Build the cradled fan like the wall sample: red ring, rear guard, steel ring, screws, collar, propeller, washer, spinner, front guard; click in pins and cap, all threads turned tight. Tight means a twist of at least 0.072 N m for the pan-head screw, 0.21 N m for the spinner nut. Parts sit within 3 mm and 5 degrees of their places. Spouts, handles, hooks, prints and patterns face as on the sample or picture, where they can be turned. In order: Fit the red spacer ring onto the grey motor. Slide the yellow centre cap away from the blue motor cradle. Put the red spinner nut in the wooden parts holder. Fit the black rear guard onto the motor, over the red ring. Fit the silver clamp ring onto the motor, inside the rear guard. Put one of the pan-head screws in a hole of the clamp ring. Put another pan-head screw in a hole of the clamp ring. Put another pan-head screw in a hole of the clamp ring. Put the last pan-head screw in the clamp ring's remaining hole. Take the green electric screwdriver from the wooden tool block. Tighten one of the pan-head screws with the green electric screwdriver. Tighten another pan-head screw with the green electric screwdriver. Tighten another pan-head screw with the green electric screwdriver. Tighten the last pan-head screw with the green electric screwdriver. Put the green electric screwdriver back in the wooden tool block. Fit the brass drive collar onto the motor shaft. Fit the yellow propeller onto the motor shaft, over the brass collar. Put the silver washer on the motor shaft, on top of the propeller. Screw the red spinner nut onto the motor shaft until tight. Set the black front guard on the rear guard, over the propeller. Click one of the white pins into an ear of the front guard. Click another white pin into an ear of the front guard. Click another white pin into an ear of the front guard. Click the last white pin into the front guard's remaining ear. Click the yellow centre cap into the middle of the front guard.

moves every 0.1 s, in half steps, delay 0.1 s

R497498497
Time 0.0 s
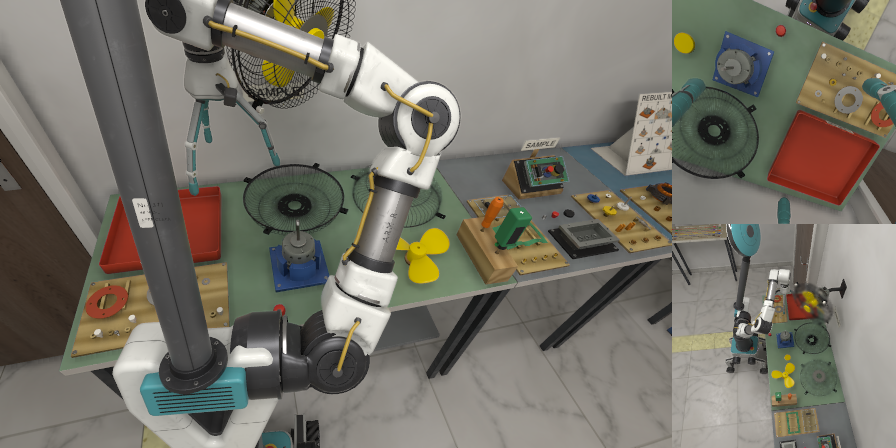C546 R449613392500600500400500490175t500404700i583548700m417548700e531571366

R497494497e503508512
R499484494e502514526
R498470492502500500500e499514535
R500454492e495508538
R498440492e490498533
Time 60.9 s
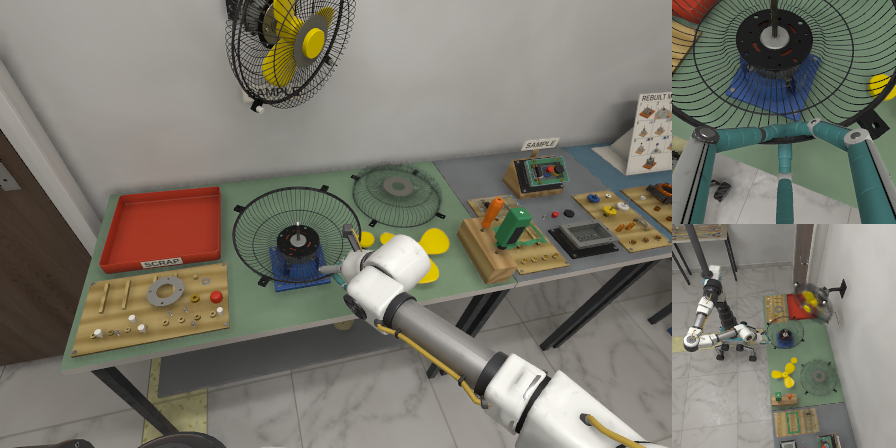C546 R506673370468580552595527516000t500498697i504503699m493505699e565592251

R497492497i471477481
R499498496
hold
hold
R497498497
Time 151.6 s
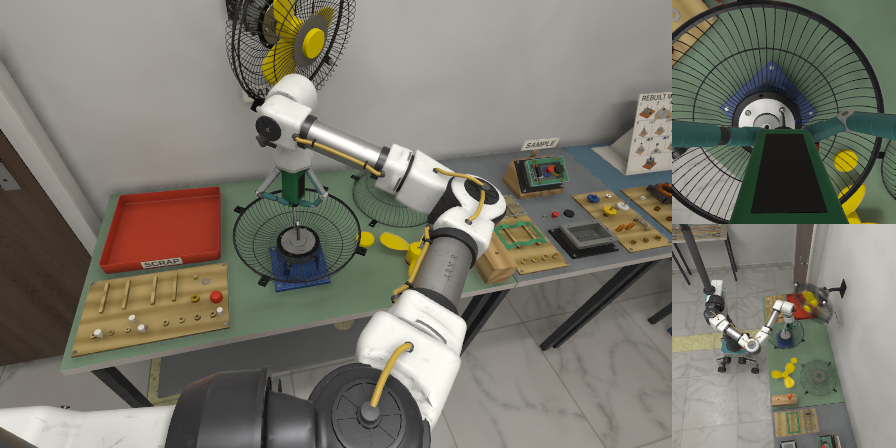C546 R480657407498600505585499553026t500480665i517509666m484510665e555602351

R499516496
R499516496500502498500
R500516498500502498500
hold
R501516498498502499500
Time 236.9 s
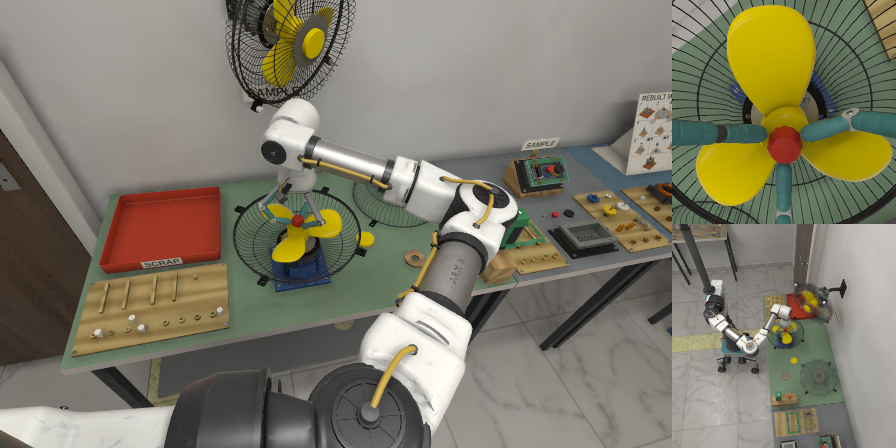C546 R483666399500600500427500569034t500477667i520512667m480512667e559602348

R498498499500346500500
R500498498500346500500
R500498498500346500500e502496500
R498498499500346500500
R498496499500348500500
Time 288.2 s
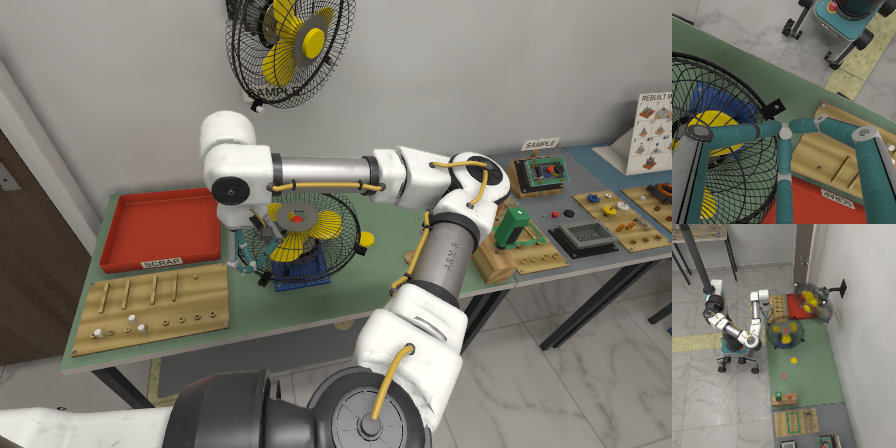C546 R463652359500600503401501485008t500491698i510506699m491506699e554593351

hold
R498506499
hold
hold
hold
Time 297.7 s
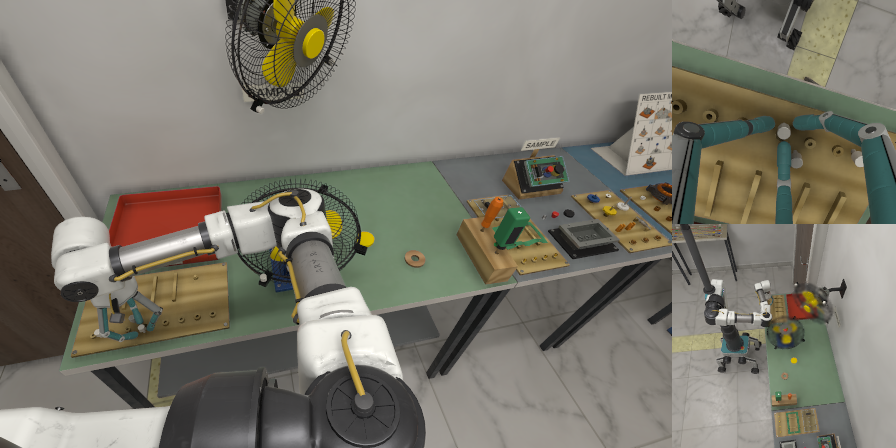C546 R396698345500600500400500499023t500482699i516509699m485509700e487619358

Rt500504500m504497500
Rt500504500i496498500m505498500
Rt500504500m505498500
Rt500500501i501500500m501500500
Rt500505498i493496497m508495496
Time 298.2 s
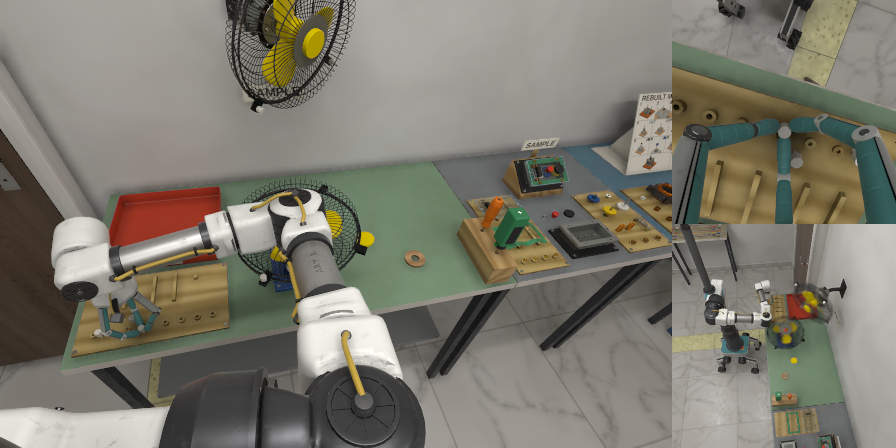C546 R396697345500600500400500499012t500488700i511507700m490506700e487619358

Rt500511495i485491493m515491493
Rt500516493i479488491m520488491
hold
R500490498t500514495
R502474500
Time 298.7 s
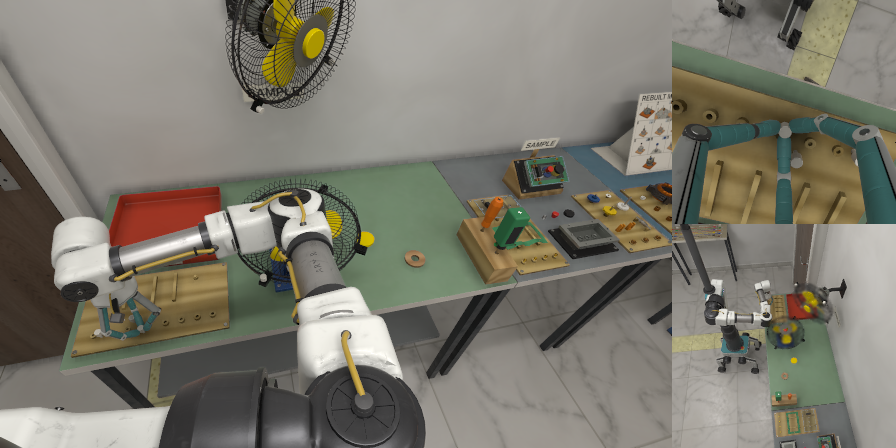C546 R396697345500600500400500499008t500490698i511506699m492505699e487619358

R515454500500502500500e517472510
R536440503500504500500e539464515
R566432506500506500500
R594428511500508500500
R613426515500510500500
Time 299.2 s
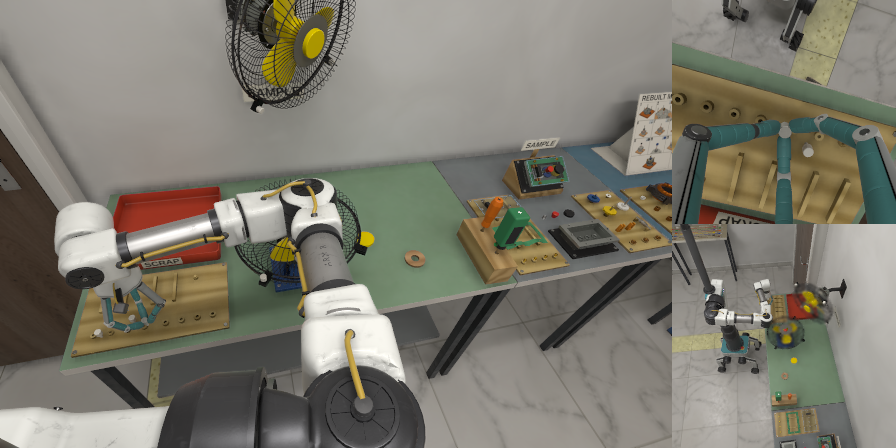C546 R402688346500600500400500501008t500490698i511506699m492505699e492615360

R624426516500512500500
R628426515500512500500
R630426514500512500500
R630426515500510500500
R630426515500510498500
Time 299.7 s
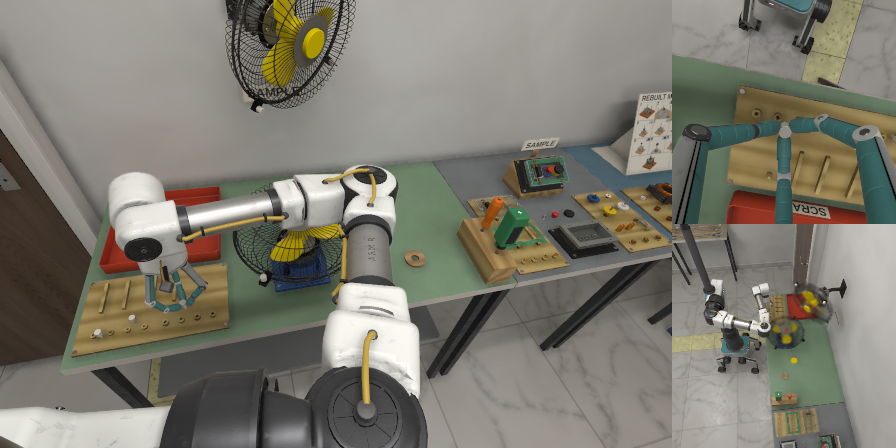C546 R427674350498600501400498509008t500490698i511506699m492505699e516608362

R628424515500510498500e633450472
R628424515500512498500
R628424515500512500500
R628426515500512500500
R628428517500510500500
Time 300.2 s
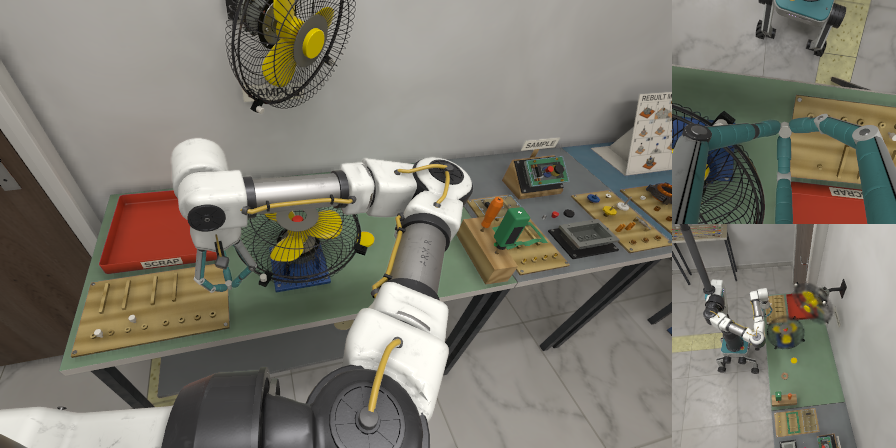C546 R453659353498600501401498516008t500490698i511506699m492505699e543599357

R631434520500510498500i479487491m518490492
R635444521500510498500
R638456525500512498500
R640468530500512500500
R641478536500512500500e606498397
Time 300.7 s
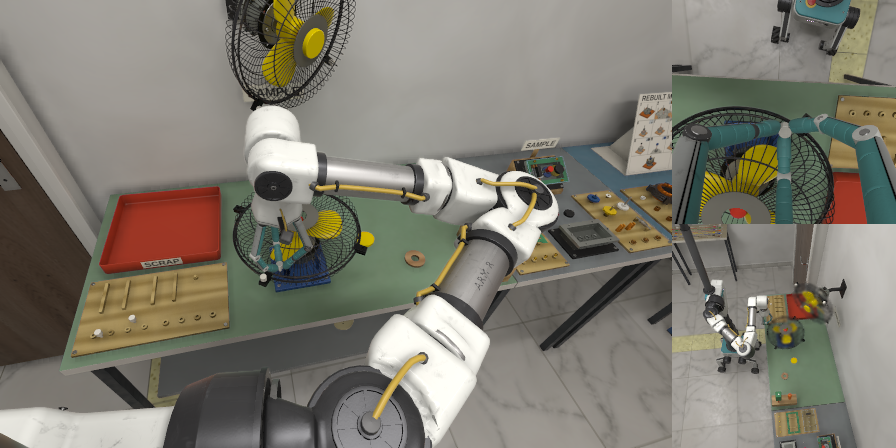C546 R477649357497600501403497522008t500490698i510506699m492505699e567593342

R639490543500512500500e594502398
R637498552500512500500
R630504564500512500500
R621510579500510500500
R605518587501510498500
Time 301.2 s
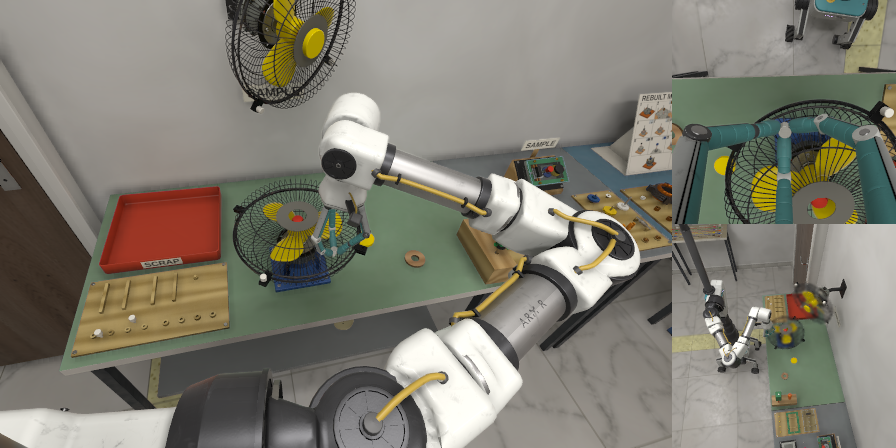C546 R507647368496600501405496531008t500490698i510506699m492505699e586594323

R588526587501510498500
R563536571501508498500
R537544548
R517542527
R503528512
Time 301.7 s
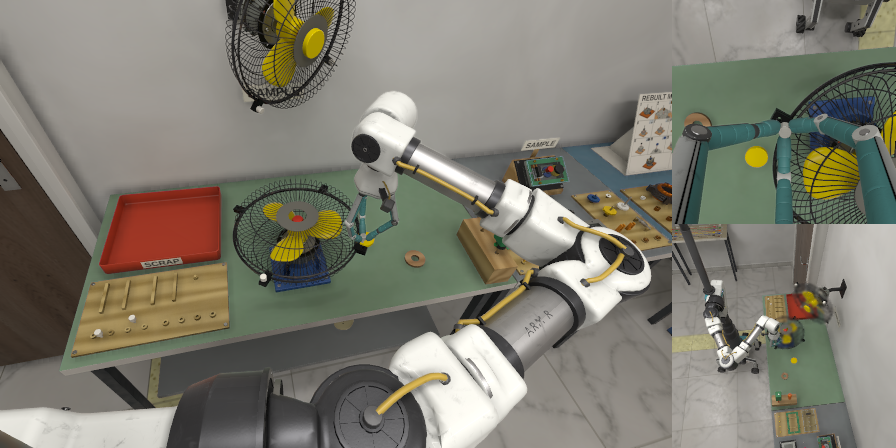C546 R522653383497600501407497536008t500490698i510506699m492505699e589597319

hold
hold
hold
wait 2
R501504498
R503510497
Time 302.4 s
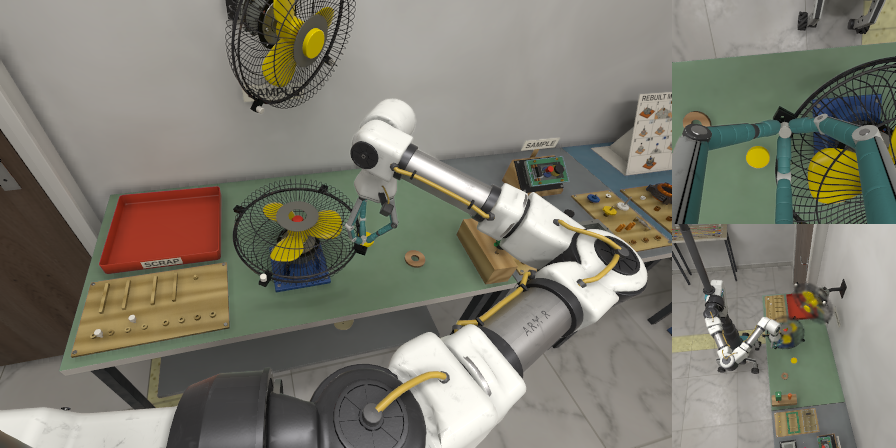C546 R522656384497600501407497536008t500490698i510506699m492505699e589598319

R503514497
R501514496t501513495i479486490m519491492
R499512496
R498510499
R498508499t501513495i479488490m518491492
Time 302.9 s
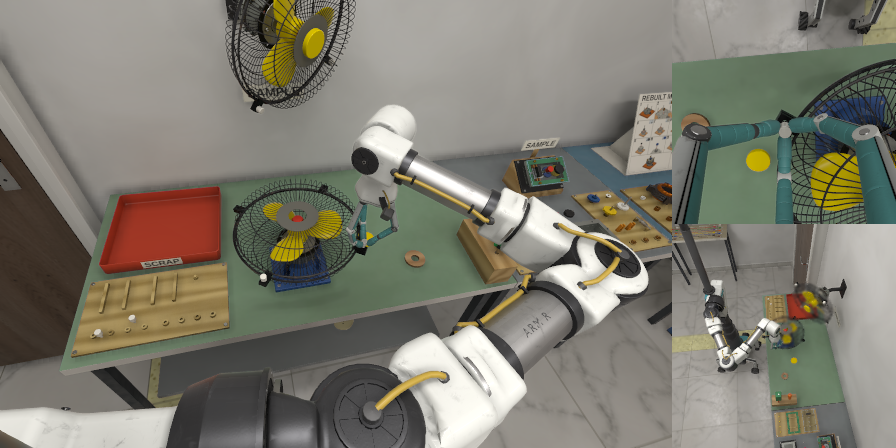C546 R523659384497600501407497536008t500490698i511506699m493505699e589599318

R498508499
R499508496
R499508496
R501512496
R503516495
